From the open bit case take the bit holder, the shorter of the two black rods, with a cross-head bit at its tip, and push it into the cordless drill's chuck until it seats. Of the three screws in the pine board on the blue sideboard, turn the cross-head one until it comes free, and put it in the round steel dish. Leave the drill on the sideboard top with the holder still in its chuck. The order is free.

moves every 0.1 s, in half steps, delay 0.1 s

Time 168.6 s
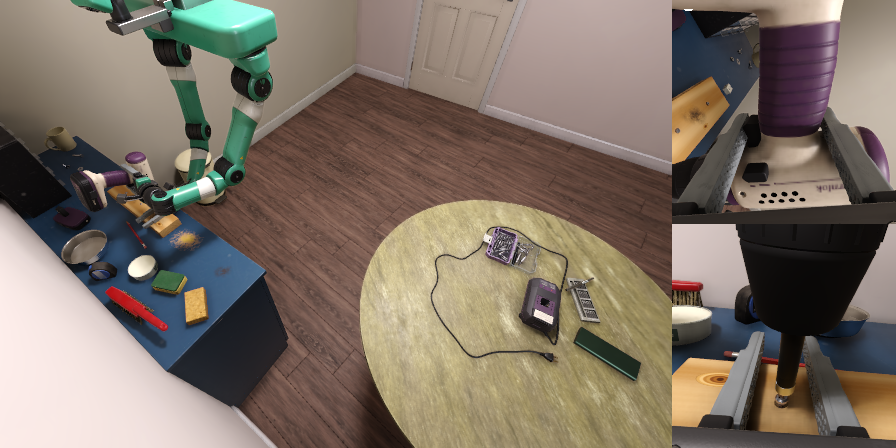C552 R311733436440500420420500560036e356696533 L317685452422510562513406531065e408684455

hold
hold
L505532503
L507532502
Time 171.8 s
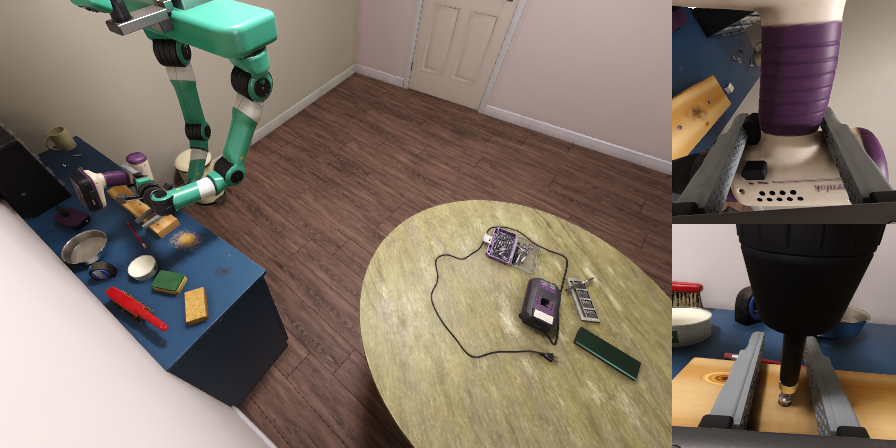C552 R311733435440500420420500560036e356696532 L318685451423511562513406532065e408684455

hold
hold
hold
hold
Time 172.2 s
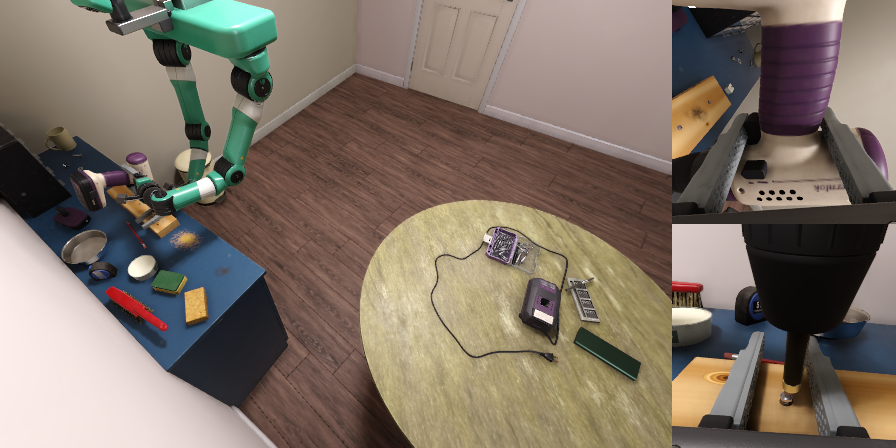C552 R311733435440500420420500560036e356696532 L318685451423510562513406531065e408684455

hold
hold
hold
hold
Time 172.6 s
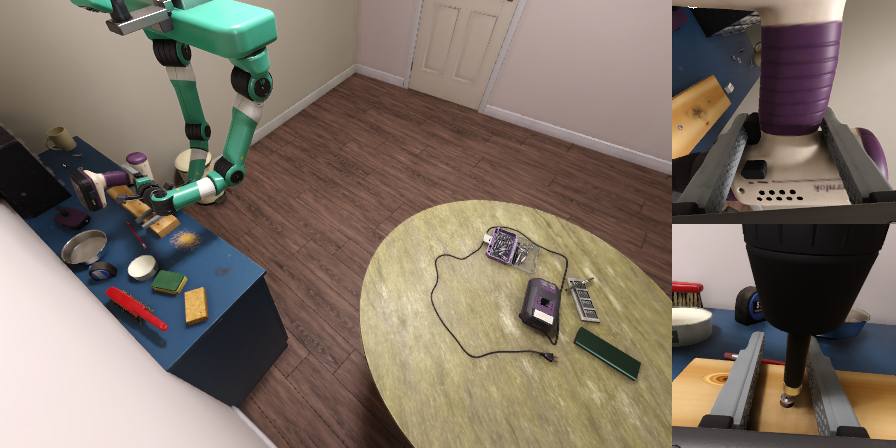C552 R311733435440500420420500560036e356696532 L318685451423510563512406531064e408684454

hold
hold
hold
hold
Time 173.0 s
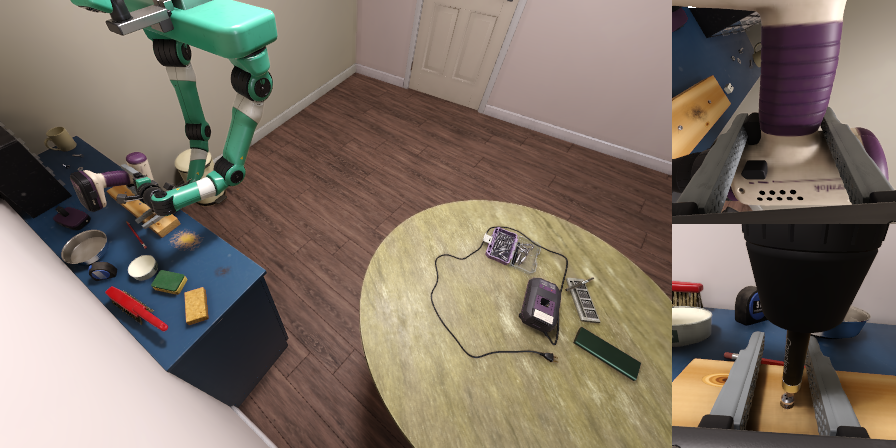C552 R311733435440500420420500560036e356696532 L318685451423511562512406531065e408684454

hold
hold
hold
hold
